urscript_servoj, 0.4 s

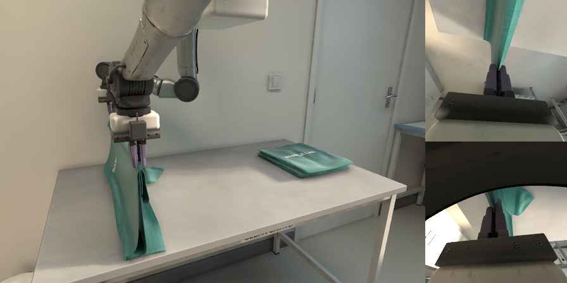R joints -8 1 23 115 4 -108 68, 313 -371 243, -1 0 -100, -100 0 1, 4. L joints 58 54 -111 120 46 -63 -10, 310 251 243, 0 0 -100, -100 0 0, 5. Torso joints 662. Base. Camera 391 831 449, -40 -87 -28, -91 41 0
servoj([-0.1352, 0.0102, 0.4066, 2.0048, 0.0644, -1.8886, 1.1887]) # right
rq_move(244) # right
servoj([1.0205, 0.9488, -1.9374, 2.0918, 0.8073, -1.0989, -0.1684]) # left
rq_move(242) # left
set_torso([0.662])
set_base([0.000, 0.000, 0.0000])

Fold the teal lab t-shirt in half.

servoj([-0.1976, -0.0068, 0.4226, 2.0159, 0.0755, -1.8361, 1.1746]) # right
rq_move(255) # right
servoj([0.9659, 0.9524, -1.9509, 2.1017, 0.7314, -1.0883, -0.1258]) # left
rq_move(238) # left
